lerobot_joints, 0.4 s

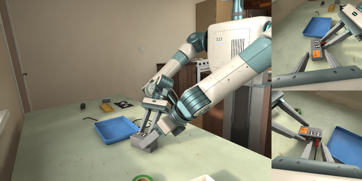R joints 45 24 -56 108 -161 82 49, 704 -73 20, 66 14 -74, 20 -98 0, 36. L joints 96 19 -132 74 -10 26 -82, 737 0 39, 13 -70 -71, -98 -20 1, 69. Torso joints 696. Camera 1127 466 380, -58 -78 -23, -79 61 -8
{"right_j1.pos": 44.6, "right_j2.pos": 23.9, "right_j3.pos": -56.2, "right_j4.pos": 107.8, "right_j5.pos": -160.8, "right_j6.pos": 82.3, "right_j7.pos": 48.9, "right_grip.pos": 28, "left_j1.pos": 96.2, "left_j2.pos": 19.3, "left_j3.pos": -132.2, "left_j4.pos": 74.1, "left_j5.pos": -10.0, "left_j6.pos": 26.2, "left_j7.pos": -81.7, "left_grip.pos": 54, "t1.pos": 695.9}

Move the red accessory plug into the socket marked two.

{"right_j1.pos": 44.6, "right_j2.pos": 24.4, "right_j3.pos": -55.9, "right_j4.pos": 110.6, "right_j5.pos": -160.4, "right_j6.pos": 84.6, "right_j7.pos": 49.5, "right_grip.pos": 28, "left_j1.pos": 97.5, "left_j2.pos": 20.7, "left_j3.pos": -132.4, "left_j4.pos": 75.8, "left_j5.pos": -10.3, "left_j6.pos": 25.6, "left_j7.pos": -81.6, "left_grip.pos": 56, "t1.pos": 696.0}
